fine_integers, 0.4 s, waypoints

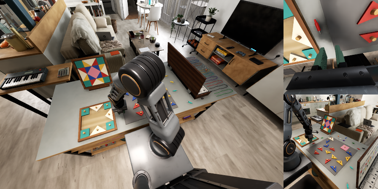R 355 178 94, 0 1 -100, -10 -100 -1, 26. Base. Camera 9 142 736, 55 -20 -81, -34 -94 0
35542,17832,9447,-31282,1541,-18,2567,0,0,0

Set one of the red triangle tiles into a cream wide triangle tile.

36164,3277,9215,-31363,1528,-64,2567,-3,0,1
